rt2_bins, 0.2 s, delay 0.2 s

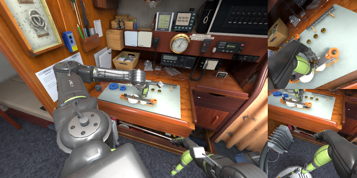R 282 141 63, -42 30 -86, 73 67 -12, 96, tips 15 -12 123, 21 106 124, 4 106 125, -13 107 122, -28 104 102. L 381 481 67, 0 0 -100, -74 -67 0, 7, tips 15 -34 124, 24 -54 125, 6 -58 125, -10 -43 56, -22 -42 51. Base. Head 59 38. Camera 64 77 530, 40 67 -62, 86 -51 0

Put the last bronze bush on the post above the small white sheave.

0 128 128 128 128 128 128 0 128 128 128 128 128 128 128 128 128 128 128 128 128 128 128 128 128 125 128 128 128 255 128 128 128 128 128 128 128 128 128 128 128 128 128 128 128 128 128 128 128 128
